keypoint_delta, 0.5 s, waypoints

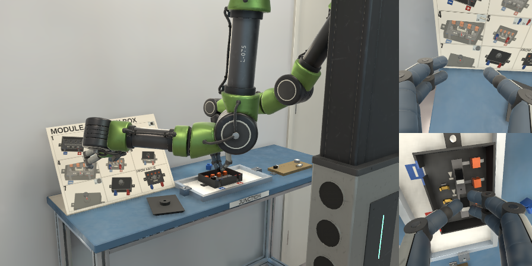R 85 510 1516, -9 99 13, -57 -16 80, 6, tips 0 -12 144, 12 11 146, -12 11 146. L -298 375 1171, -47 58 67, 82 0 57, 50, tips 0 34 146, 12 -33 146, -12 -33 147. Base. Camera 1434, 0 24 97, 100 0 0

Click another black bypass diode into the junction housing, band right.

R497524503504499499510503489t500517492i500484493m500483491 L500500500503500503496500498t500500500i500500500m500500500 B500500500
